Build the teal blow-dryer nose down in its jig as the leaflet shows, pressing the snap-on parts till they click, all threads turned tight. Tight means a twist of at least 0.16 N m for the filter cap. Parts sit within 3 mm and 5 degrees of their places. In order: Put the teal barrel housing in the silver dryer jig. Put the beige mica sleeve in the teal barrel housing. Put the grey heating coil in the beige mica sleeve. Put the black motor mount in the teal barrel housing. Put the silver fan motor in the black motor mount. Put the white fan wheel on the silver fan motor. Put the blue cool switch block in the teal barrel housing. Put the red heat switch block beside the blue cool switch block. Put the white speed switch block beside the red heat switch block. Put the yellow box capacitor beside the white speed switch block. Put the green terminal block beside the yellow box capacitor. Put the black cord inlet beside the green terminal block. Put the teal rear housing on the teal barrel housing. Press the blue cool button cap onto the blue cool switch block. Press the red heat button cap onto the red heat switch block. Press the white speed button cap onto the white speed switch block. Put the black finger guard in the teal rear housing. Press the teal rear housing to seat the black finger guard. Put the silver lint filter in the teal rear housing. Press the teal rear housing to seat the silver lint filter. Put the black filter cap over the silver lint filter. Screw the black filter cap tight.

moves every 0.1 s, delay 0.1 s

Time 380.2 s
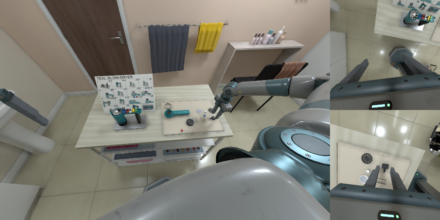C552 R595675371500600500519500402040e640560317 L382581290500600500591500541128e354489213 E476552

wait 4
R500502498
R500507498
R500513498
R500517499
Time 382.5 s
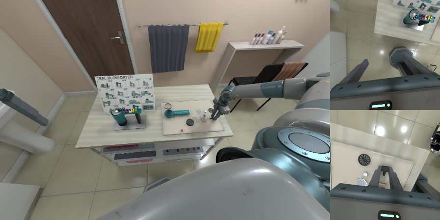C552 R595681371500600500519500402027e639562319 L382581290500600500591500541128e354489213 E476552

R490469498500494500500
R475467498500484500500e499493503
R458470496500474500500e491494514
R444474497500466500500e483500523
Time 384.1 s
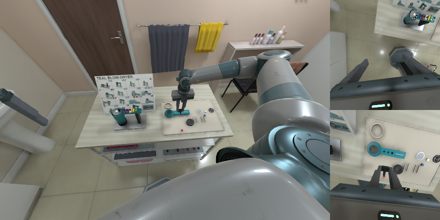C552 R522653367500600500598500519027e604560351 L382581290500600500591500541128e354489213 E476552

R433483496500458500500e437491526
R432483496500458501500e437491522
R432483496500458501500e436493518
R433482495500458501500e435492515 Le500501503
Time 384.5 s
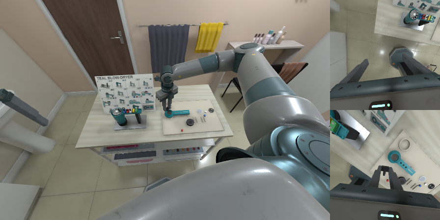C552 R496648366500600499573500569027e578557362 L382581290500600500591500541128e355489213 E476552

R434482496501458501500
R433483496501458501500
R434483496500459501500
R438487496500462501500
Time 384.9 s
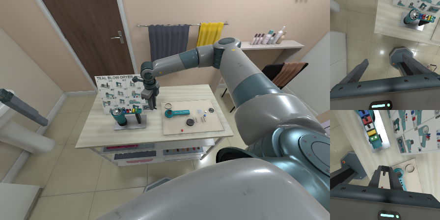C552 R473641365500600500531500595027e556554365 L382581290500600500591500541128e355489213 E476552

R446492496500466500500
R459502497501474501500
R472511497501482501500
R486517499501490501500
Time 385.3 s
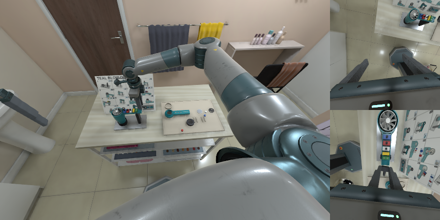C552 R457641364500600500497500600027e540555364 L382581290500600500591500541128e355489213 E476552

R495517499
R500512500
hold
hold
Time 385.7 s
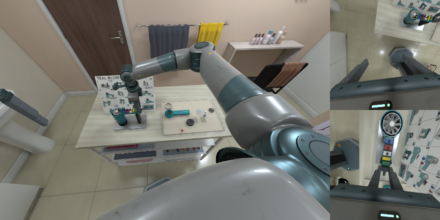C552 R455646364500600500493500600027e538558364 L382581290500600500591500541128e355489213 E476552

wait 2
R502499499
R503500499
R504500500
hold
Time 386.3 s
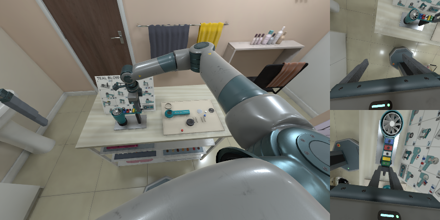C552 R455646364500600500493500600027e538558364 L382581290500600500591500541128e355489213 E476552

hold
hold
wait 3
R502500499
R502502499500499500500
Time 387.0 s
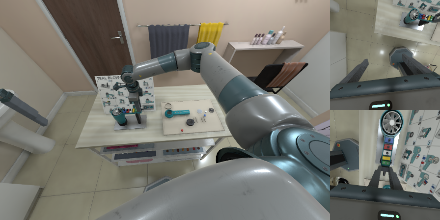C552 R456646364500600500493500600027e539558364 L382581290500600500591500541128e355489213 E476552

R502505499
R501506499
R501507499
R501506499
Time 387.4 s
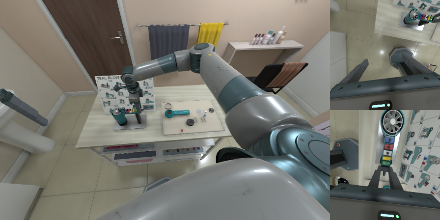C552 R456648364500600500492500600027e538559364 L382581290500600500591500541128e355489213 E476552

R501506500
hold
R502499499
hold
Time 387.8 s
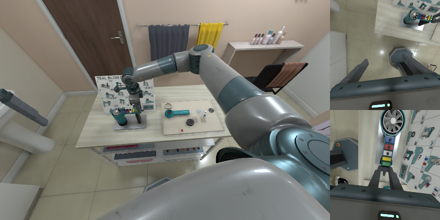C552 R455650364500600500492500600027e538560364 L382581290500600500591500541128e355489213 E476552

hold
R501499500
hold
hold
R502499499500500500510
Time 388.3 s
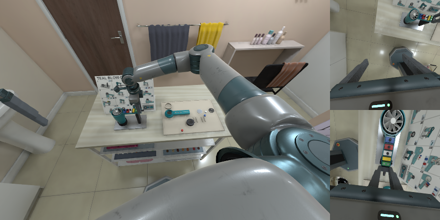C552 R456649364500600500492500600027e538560364 L382581290500600500591500541128e355489213 E476552

R502499499500500500507
hold
R501499500
hold
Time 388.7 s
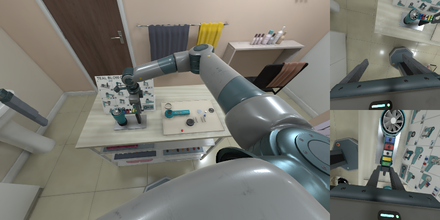C552 R456649364500600500492500600034e538560364 L382581290500600500591500541128e355489213 E476552

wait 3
R502493499
R502486499
R506479500
R512479502500500500515
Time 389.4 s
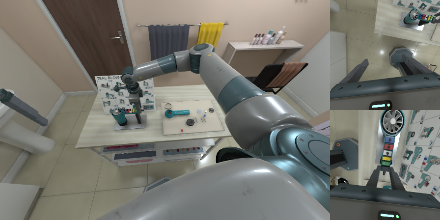C552 R456647364500600500492500600034e539558364 L382581290500600500591500541128e355489213 E476552

R526487506
R541498510
R554511513
R562519515
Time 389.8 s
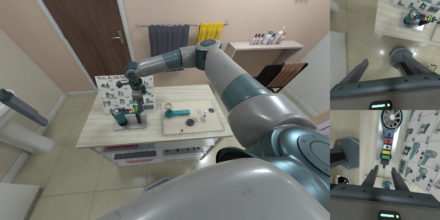C552 R465643367500600501492499600049e551556365 L382581290500600500591500541128e355489213 E476552

R564523516
R564524516e555510494
R564525515e553508492
R564524515e551507490
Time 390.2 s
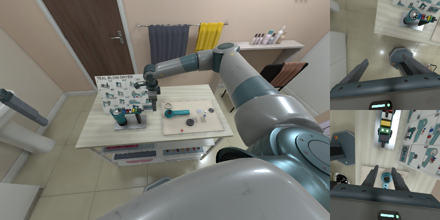C552 R486652372500600500492500600049e570560363 L382581290500600500591500541128e354489213 E476552

R564524515
R563523516
R561523514
R555521513
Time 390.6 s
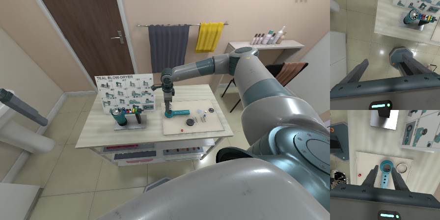C552 R508660378500600500492500600049e587562358 L382581290500600500591500541128e355489213 E476552

R543516510
R529511507
R515505504
hold
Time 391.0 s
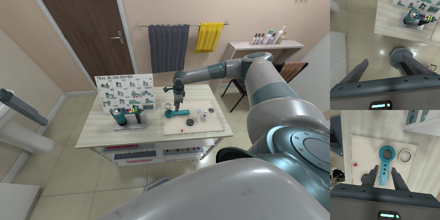C552 R521666381500600500492500600049e595564355 L382581290500600500591500541128e354489213 E476552

hold
hold
hold
hold
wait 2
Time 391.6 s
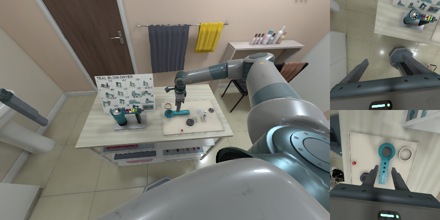C552 R522666382500600500492500600049e596564355 L382581290500600500591500541128e354489213 E476552

R499499499
hold
hold
hold
hold
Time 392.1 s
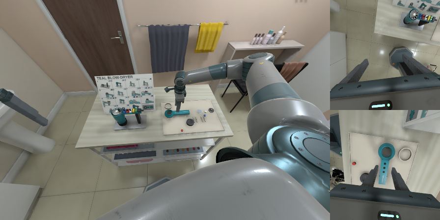C552 R522666382500600500492500600049e595564355 L382581290500600500591500541128e354489213 E476552

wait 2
R499504498
R499510498
R499519498e490509503
R499524499e491511502
R500528499e490513502
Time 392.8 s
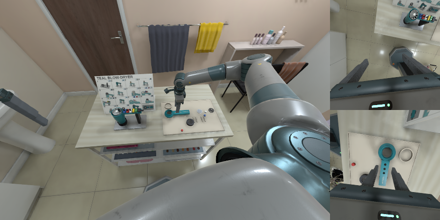C552 R522669382500600500492500600049e594566355 L382581290500600500591500541128e354489213 E476552

R500528499
R501525498
R500518499
R501511499
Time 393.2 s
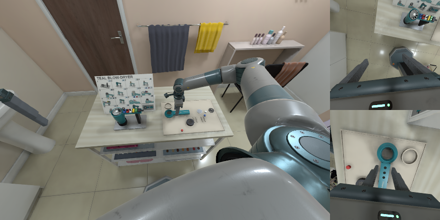C552 R521679381500600500492500600049e591570355 L382581290500600500591500541128e354489213 E476552

hold
hold
hold
R500499499500500500460
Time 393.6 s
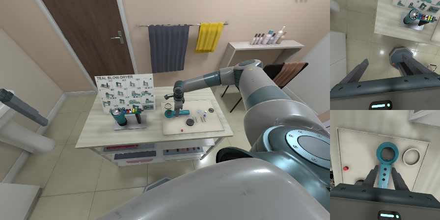C552 R522682382500600500492500600049e591572355 L382581290500600500591500541128e354489213 E476552

R500499499500500500460
R500499499500500500465
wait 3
R500493499
R500485499
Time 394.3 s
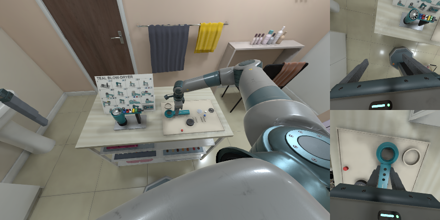C552 R521682381500600500492500600036e591572355 L382581290500600500591500541128e354489213 E476552

R495473498
R489464497
R477457494
R466454492499500500500
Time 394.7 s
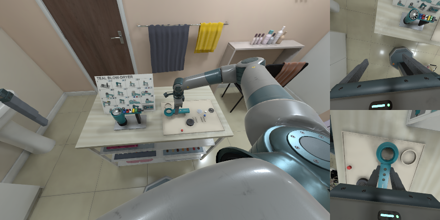C552 R519673381500600500492500600036e591567356 L382581290500600500591500541128e354489213 E476552

R456454489e471480513
R452455489e465479514
R451456488
R450457488
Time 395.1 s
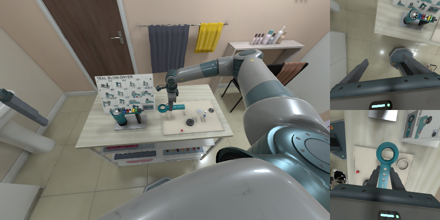C552 R506659378500600500492500600036e584562359 L382581290500600500591500541128e354489213 E476552

R448460488
R445463487
R443470486
R440475486
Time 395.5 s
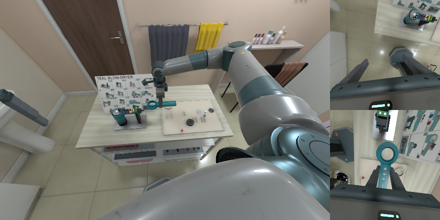C552 R486644374500600499492501600036e566555364 L382581290500600500591500541128e355489213 E476552

R438482486e439491504
R437485486
R436488486
R436490485
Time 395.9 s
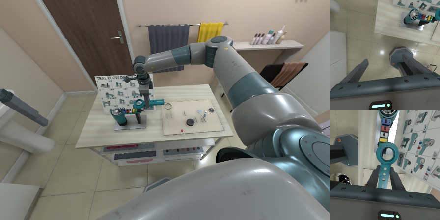C552 R465638370501600499492501600036e545552365 L382581290500600500591500541128e355489213 E476552

R437492485
R439495485
R446499487
R454504489
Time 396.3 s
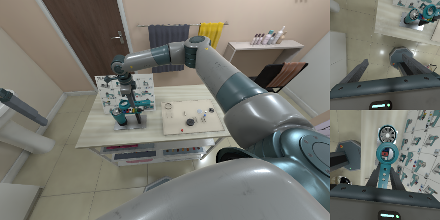C552 R443636365501600499492501600036e524553361 L382581290500600500591500541128e355489213 E476552

R468512492
R481519495
R492521498
R498519499
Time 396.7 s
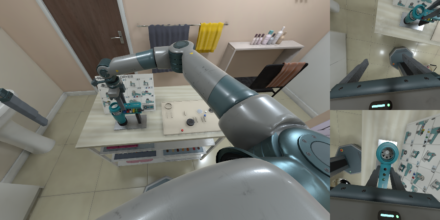C552 R433639362501600499492501600036e516556359 L382581290500600500591500541128e356489213 E476552

R501511500
R502505499
hold
hold
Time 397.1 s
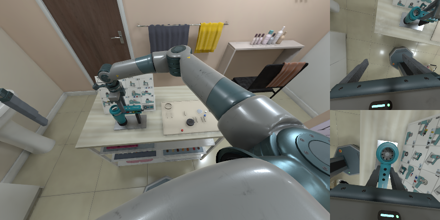C552 R431644362500600499492501600036e515559358 L382581290500600500591500541128e355489213 E476552

hold
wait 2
R502499500
R503499500
hold
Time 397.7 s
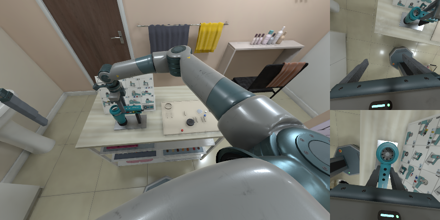C552 R432645362500600499492501600036e515559358 L382581290500600500591500541128e355489213 E476552

hold
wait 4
R501500499
R501502499501501500500
R501505499
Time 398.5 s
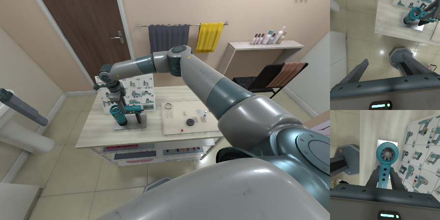C552 R432645362500600500492500600036e515559358 L382581290500600500591500541128e355489213 E476552

R501506499
R502506500
R502506500
R502506500
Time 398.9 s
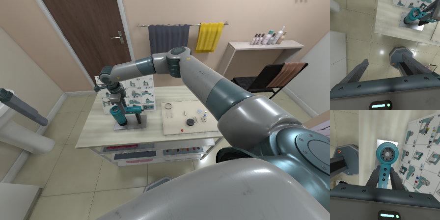C552 R432647363500600500493500600036e515561358 L382581290500600500591500541128e355489213 E476552

R501506499
R501504499
R501499499
hold
